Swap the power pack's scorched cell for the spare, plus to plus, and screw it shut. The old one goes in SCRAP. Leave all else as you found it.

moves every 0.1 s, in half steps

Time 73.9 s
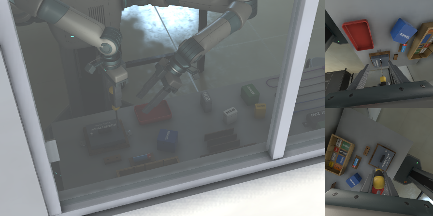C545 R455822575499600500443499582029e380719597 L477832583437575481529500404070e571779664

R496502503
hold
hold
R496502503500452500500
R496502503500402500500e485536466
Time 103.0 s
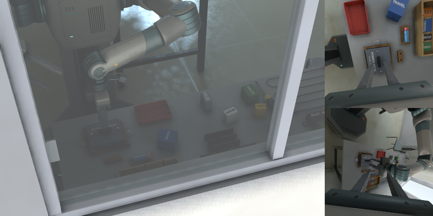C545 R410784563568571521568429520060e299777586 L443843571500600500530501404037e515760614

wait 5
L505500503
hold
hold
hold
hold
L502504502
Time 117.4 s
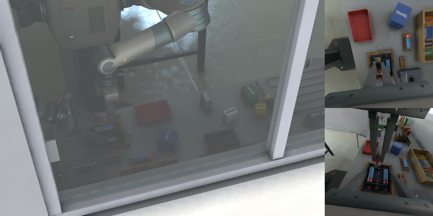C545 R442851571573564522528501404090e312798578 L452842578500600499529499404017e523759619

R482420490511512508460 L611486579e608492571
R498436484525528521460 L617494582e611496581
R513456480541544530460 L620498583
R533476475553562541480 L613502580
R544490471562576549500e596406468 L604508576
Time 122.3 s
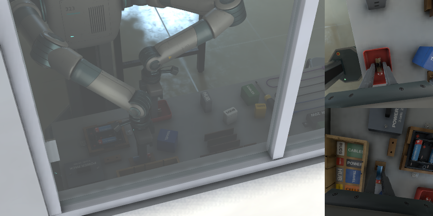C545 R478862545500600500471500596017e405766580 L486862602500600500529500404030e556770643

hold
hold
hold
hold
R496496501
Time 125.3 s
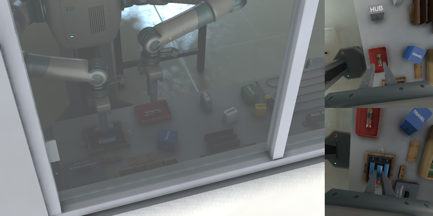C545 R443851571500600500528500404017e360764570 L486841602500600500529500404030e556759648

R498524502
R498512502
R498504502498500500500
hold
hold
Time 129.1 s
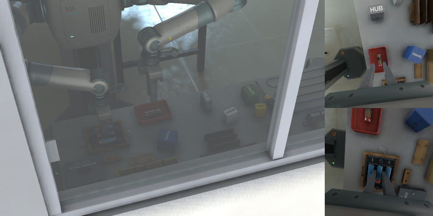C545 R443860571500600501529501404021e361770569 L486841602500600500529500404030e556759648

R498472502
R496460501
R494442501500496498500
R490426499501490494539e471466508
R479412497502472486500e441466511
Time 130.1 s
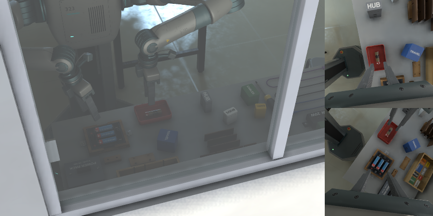C545 R433827569524597507570487430060e335763573 L483841598500600500529500404036e554759645

R437384487487420455500 L439506426e435500427
R439382487483422452500 L431508419e424502422
R439380487479424451500 L429508418e420504423
R438382489475426451500 L429508416
R440382489471430452500 L429506416
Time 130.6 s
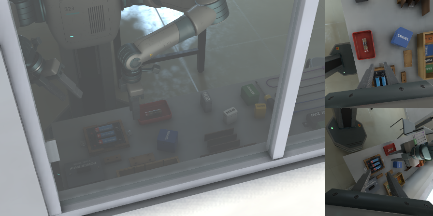C545 R420803566550585515586453479060e311770581 L469843580500600501529501404036e539759630

R444388490469436452500e436528532 L429506416
R452402491469446456500e448522528 L429506414
R459418494474456463500 L429506414
R471440496480470473500 L431506413
R482460499487480482500 L431506415e403522448
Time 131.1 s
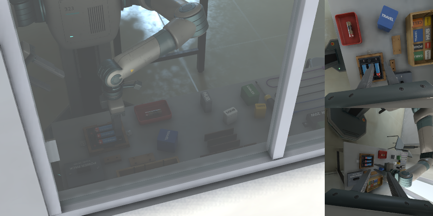C545 R411786563566572520570431517060e300774586 L454845562500600501529501404036e521763616

R492476499 L431508415e398524450
R498488502495494497500 L431506415e394524455
L431506415
L431506415
R503498504500500500500 L433506417
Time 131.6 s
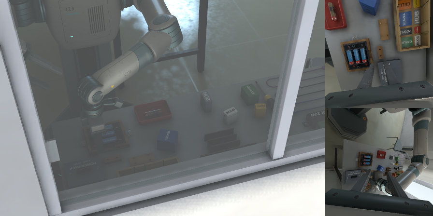C545 R410784563568571521568429521060e299775587 L440846544500600501529501404036e499768607

L436506421
L443504432
L453504444
L468502460
L480500475
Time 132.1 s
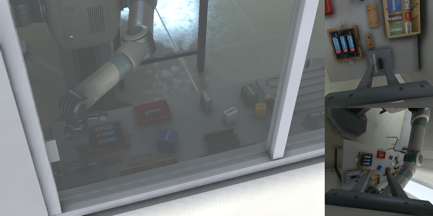C545 R410784563568571521568429521060e299775587 L429848531500600501529501404036e477776602

hold
L497498496
L500498500
hold
hold
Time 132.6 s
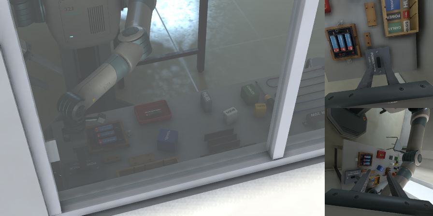C545 R410784563568571521568429521060e299775587 L428848529500600500529500404036e473777602

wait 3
R503498504 L505496505
R505498503 L507496505
hold
hold
R503498504
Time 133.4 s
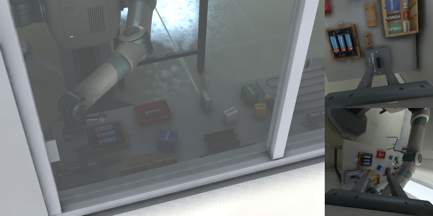C545 R410784563568571521568429521060e299775587 L429848529500600500529500404036e474776602

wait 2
L501506504
L501516504
L501530504e490518498
L499542504
L499546504500498500500
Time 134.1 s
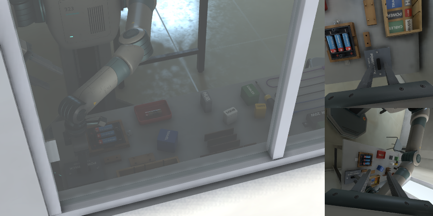C545 R410784563568571521568429521060e299775587 L429852529500600500529500404036e474778602

L499542504
L501532504
L501520504
L501510504
hold
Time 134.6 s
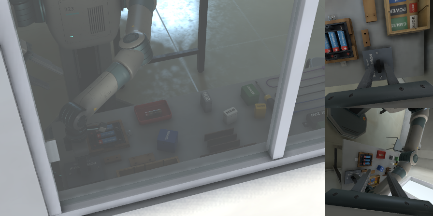C545 R410784563568571521568429521060e299775587 L428859529500600500530500405036e474782602

hold
hold
L503498504500500500464
hold
hold
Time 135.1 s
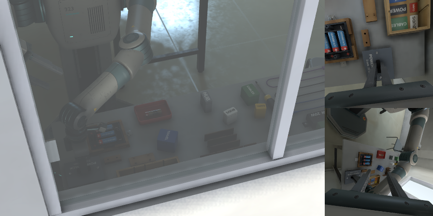C545 R410784563568571521568429521060e299775587 L429859530500600500530500405013e474782602

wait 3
L503494504
L501486504
L501472504
L501454504
L503442506
L506436511
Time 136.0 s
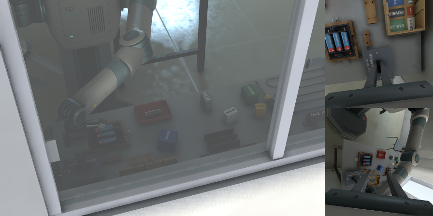C545 R410784563568571521568429521060e299775587 L429853530500600500530500405013e474779602

L510444527e527458508
L520458550
L529474575
L534488594
L538496606
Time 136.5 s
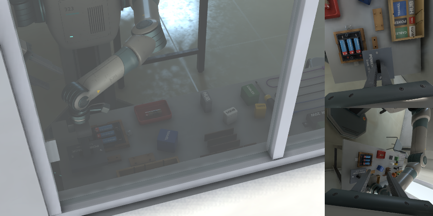C545 R410784563568571521568429521060e299775587 L432846540501600499530499405013e488770604

L538498610e599470526
L538500610e591472529
L538500610e586472532
L538502604502502500500
L534506594
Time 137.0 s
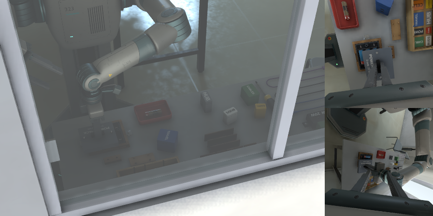C545 R410784563568571521567429521060e299775587 L440846561500600499530499404013e508763611

L527512575
L520516554
L511516533
L507514517
hold
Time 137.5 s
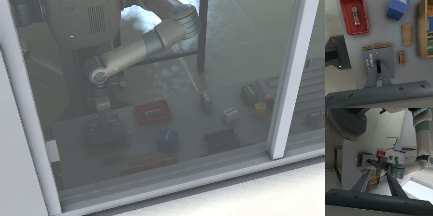C545 R410784563568571521568429521060e299775587 L443849572500600500529500404013e515763614

hold
hold
hold
L500504502500500502500
L500510502
L500512502
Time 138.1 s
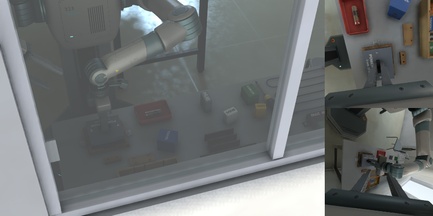C545 R410784563568571521568429521060e299775587 L443851572500600500529501404013e515764613

L500512502
L503508506
L503506508
L501502508
L497500505
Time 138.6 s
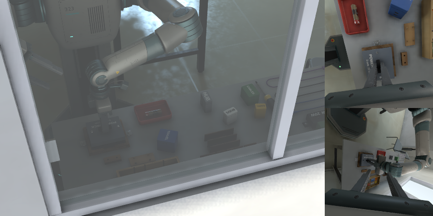C545 R410784563568571521568429521060e299775587 L444852572500600500529500404013e516765613

L494500501
L493500497
L497498494
L503498493
L508498497
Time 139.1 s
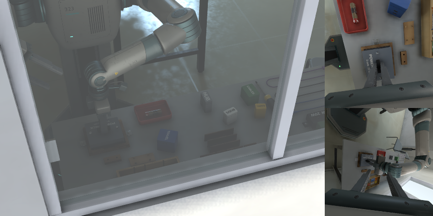C545 R410784563568571521568429521060e299775587 L443853571500600500529501404013e515766613

L510498501
L511498504
L507498507
L503500510
L499500510e498496500
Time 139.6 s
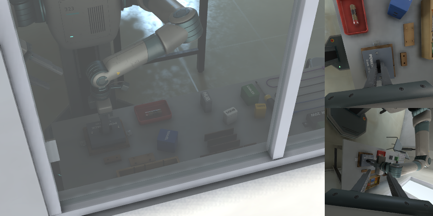C545 R410784563568571521568429521060e299775587 L444853572500600500529500404013e516766613

L495500509
L493498505
L494498501
L497498496
L499498496
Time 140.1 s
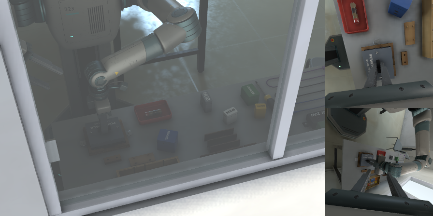C545 R410784563568571521568429521060e299775587 L443853572500600500529501404013e515765613

L503498495
L506498499
L508498501
L507498503
L505498505
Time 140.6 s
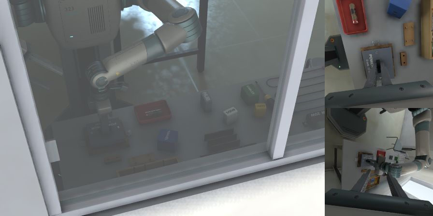C545 R410784563568571521568429521060e299775587 L444853571500600500529500404013e515765613

L501498508
L499498508
hold
L497498505
L496498503
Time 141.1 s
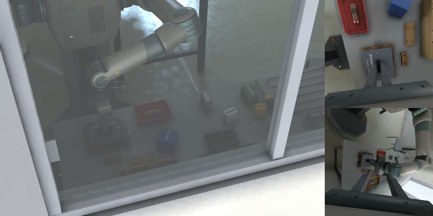C545 R410784563568571521568429521060e299775587 L443853572500600500529500404013e516765613

L496498501
L500498498
L502498498
L504498499
L505498503
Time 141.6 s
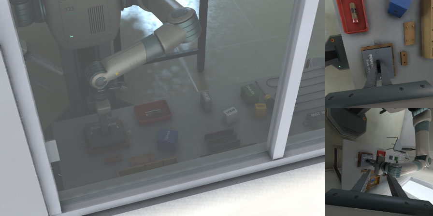C545 R410784563568571521568429521060e299775587 L443853571500600500529501404013e515766613

hold
hold
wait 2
L502500500
L502500502
L503500504
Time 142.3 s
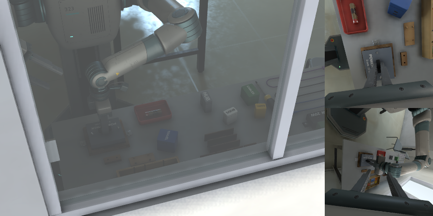C545 R410784563568571521568429521060e299775587 L443853571500600500529501404013e515766613

hold
L501498506
L499498504
hold
L498500502
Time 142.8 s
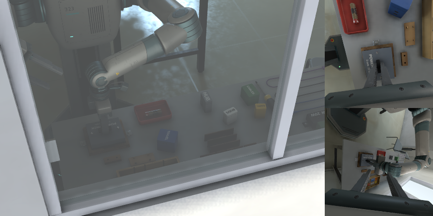C545 R410784563568571521568429521060e299775587 L443854572500600500529500404013e515766613

L500500500
hold
L502498502
hold
L503500504
L503502504
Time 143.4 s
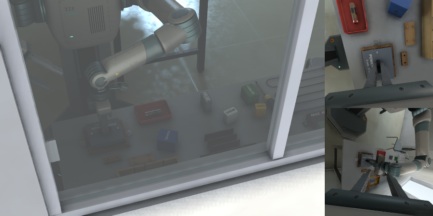C545 R410784563568571521568429521060e299775587 L443854572500600500529500404013e515766613

L503504504
L500506502
hold
L500506502
hold
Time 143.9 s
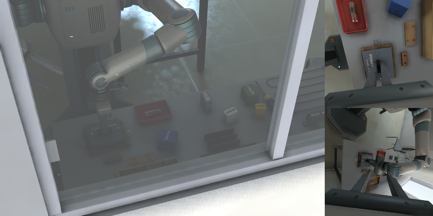C545 R410784563568571521568429521060e299775587 L443855572500600500529500404013e515767613

hold
hold
L503502504498500500523
hold
hold
L502500502500500500500
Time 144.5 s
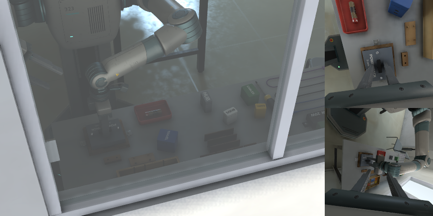C545 R410784563568571521568429521060e299775587 L443855572500600500529500404036e515767613

L502498502
L500490502
L502478502
L505458503
L511442506500496500500e508468513
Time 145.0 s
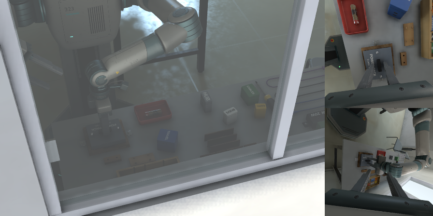C545 R410784563568571521568429521060e299775587 L444851572500600500529500404036e516765613

L530440512500492500500e523464521
L553446518500484500500e543468530
L583464528500476500500e569476542
L606480535500470500500e587484554
L621492539500466500500e598492564
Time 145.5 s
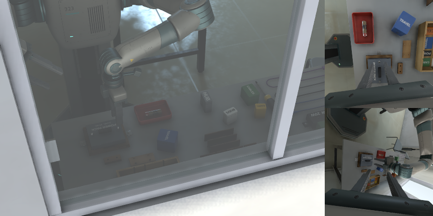C545 R410784563568571521568429521060e299775587 L458843576500600500543500410036e526758621

L628496542500464500500e602498572
L632498543500462500500e600502576
L632500543500462500500e597504581
L632500543502462500500e591506584
L632500545502462500500e586508588
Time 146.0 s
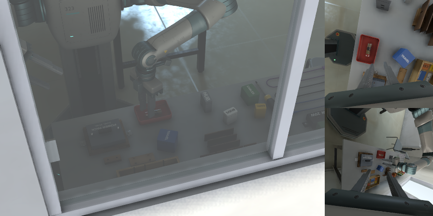C545 R410784563568571521568429521060e299775587 L485843585499600499565500424036e547758637

L632498545502462500500e582512591
L634500545500460500500e577514594
L634498543500460500500
L632500543500462498500
L632500543502462498500
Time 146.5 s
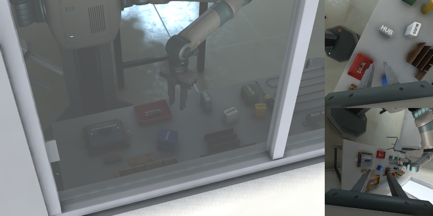C545 R411784563568571521568429521060e299775587 L512843593499600499584500445036e563761658

L632500543502462498500e552522591
L632500543500462500500e546520592
L632498543500462500500e542522593
L632498543500462500500e535524586
L632500543500462498500e530526580
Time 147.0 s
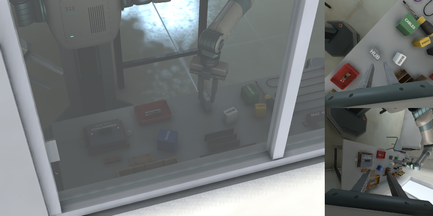C545 R411784563568571521568429521060e299775587 L540843602499600499595501470036e574766678

L632500543500462498500e525524575
R498498502 L632500543502462498500
L630498543502462498500
L630498543500462498500
L629498541500462498500
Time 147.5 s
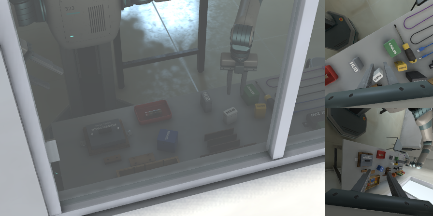C545 R411784563568571521568429521060e299775587 L567843611499600500600501497036e578771694

L631498541500462498500e508520543
L628500542500462498500e506514538
L621500541500464498500e504510528
L607498537500468498500
L589498529500474498500
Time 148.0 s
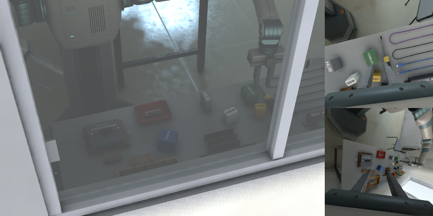C545 R411784563568571521568429521060e299775587 L592844619499600499597501523036e580775703

L564498521500480498500
L543498516
L522498509502492498500
hold
L500496502500498500500
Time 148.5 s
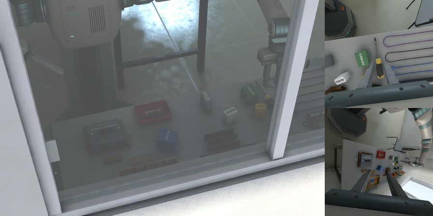C545 R411784563568571521568429521060e299775587 L599844621500600500595500530036e580776705

L498496502500500500500
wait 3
L498498500
L494498499
hold
hold
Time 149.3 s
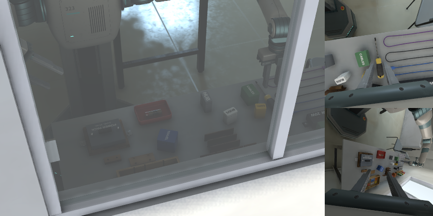C545 R411784563568571521568429521060e299775587 L599844621500600500595500530036e580776704

hold
hold
L498506500500500500496
L498516500
L498536502
L498552502
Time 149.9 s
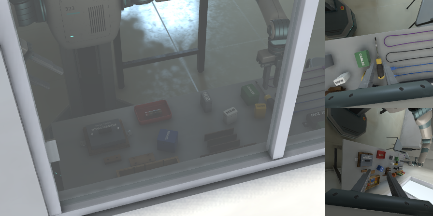C545 R411784563568571521568429521060e299775587 L599846621500600500595500530032e580777704

L498564502
L496568501e501512490
L496562501
L496552501
L498538500
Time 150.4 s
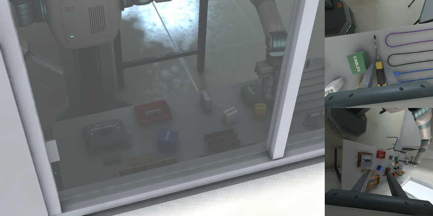C545 R411784563568571521568429521060e299775587 L599860621500600500595500530032e580780703

L498526502
hold
hold
hold
L498498500500500500468
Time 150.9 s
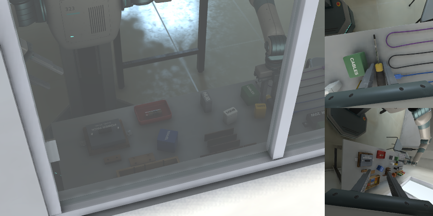C545 R411784563568571521568429521060e299775587 L599863621500600500595500530032e580781703

hold
hold
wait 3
L498496500
L498484500
L498466500
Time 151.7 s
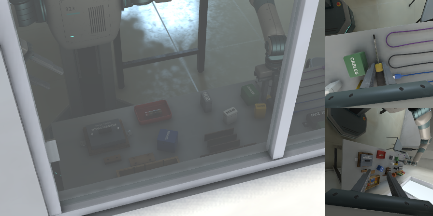C545 R411784563568571521568429521060e299775587 L599863621500600500595500530027e580781703

L498432502
L496404503
L490384499500502500500e496466499
L479382497500506502500e495462493
L456398488499514504500e494464489
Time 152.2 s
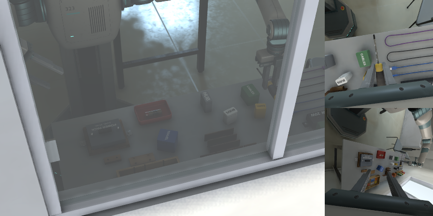C545 R411784563568571521568429521060e299775587 L597843620499600499596501528027e580776704

L433420482497520509500
L403446474496530513500
L384464467494536515500
L369476463490540518500
L363480462488542518500e496488470
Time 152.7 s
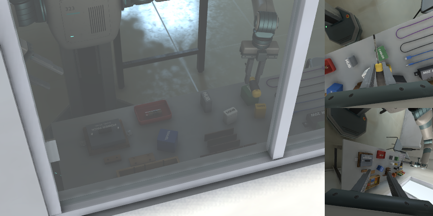C545 R411784563568571521568429521060e299775587 L576834614490599497599510506027e579772701

L361482462489542520500e495488468
L361484462488542518500e493482465
L359484462487542518500e492484461
L361484462485542518500
L361482460483542519500
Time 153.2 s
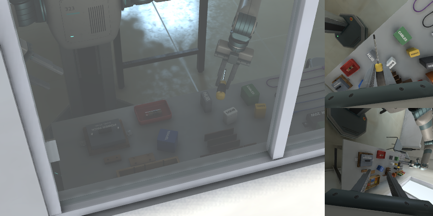C545 R411784563568571521568429521060e299775587 L548830605477597493594521475027e578769695

L361482460482542517500
L361482460480542517500e488490445
L361484462480542517500e486490444
L361482460478540517500e483488440
L361484462478540515500
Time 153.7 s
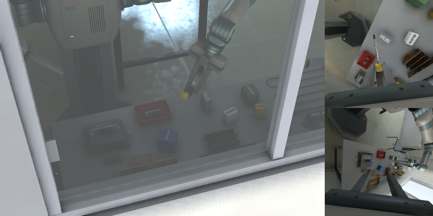C545 R411784563568571521568429521060e299775587 L520827597463592489580525445027e576767685

L361482460476538516500
L361482460476538516500
L361482460474538516500e475500429
L361482460474538514500e470500424
L363482460472536514500e469500426
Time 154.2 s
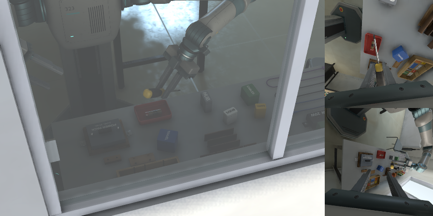C545 R411784563568571521568429521060e299775587 L491824588451586486559520422027e571767671

L363482462472536514500e466506422
R505502503 L363480462470536515500e464510422
R511510506 L363480462470534513500e460512419
R522524511 L367482463470530513500e456510422
R532534513 L371484463473526510500e452510420
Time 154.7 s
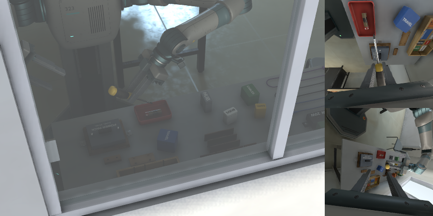C545 R413786564568571521568429521060e299775586 L463821579440578482537507407027e563767655

R541542514 L382488467479520509500e448504425
R543542516500502500500 L395490471485514506500
R539540515 L414494476
R532532513 L433494482
R524524511 L454496489
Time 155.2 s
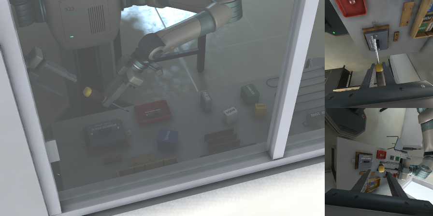C545 R420795566568571520568429520060e302778584 L444819573436575481529500404027e553767641

R515514508 L471498494
L484498498
R505502503
hold
hold
hold
